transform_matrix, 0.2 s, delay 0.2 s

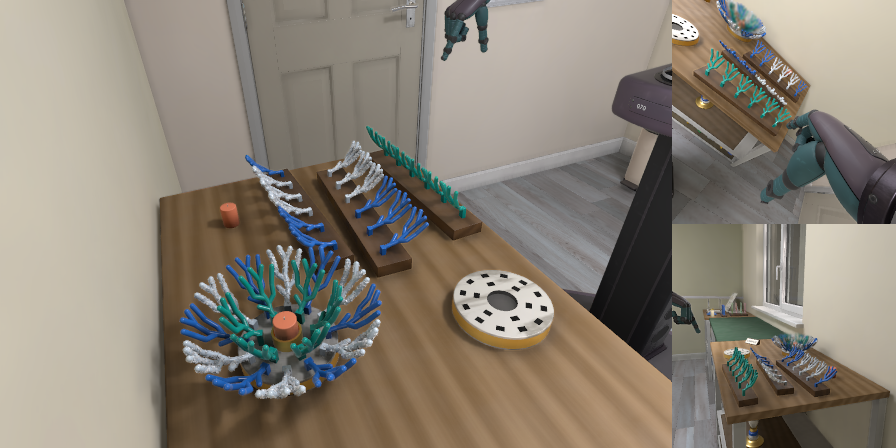R 271 -396 254, 0 0 -100, 100 0 0, 72, tips 15 -12 123, 16 105 124, 6 44 74, -10 40 67, -21 39 60. Base. Camera 1000 421 508, -34 -75 -57, -89 45 -6
matrix: -0.001 1.000 0.000 0.271 1.000 0.001 0.001 -0.396 0.001 0.000 -1.000 0.254; gripper: 0.072; thumb: 0.015 -0.012 0.123; index: 0.016 0.105 0.124; middle: 0.006 0.044 0.074; ring: -0.010 0.040 0.067; little: -0.021 0.039 0.060
base: 0.000 0.000 0.000

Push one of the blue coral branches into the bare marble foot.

matrix: -0.001 1.000 -0.001 0.273 1.000 0.001 0.001 -0.396 0.001 -0.001 -1.000 0.254; index: 0.016 0.106 0.124; middle: 0.006 0.043 0.075; ring: -0.010 0.040 0.066; little: -0.021 0.039 0.059
base: 0.100 -0.010 -0.083
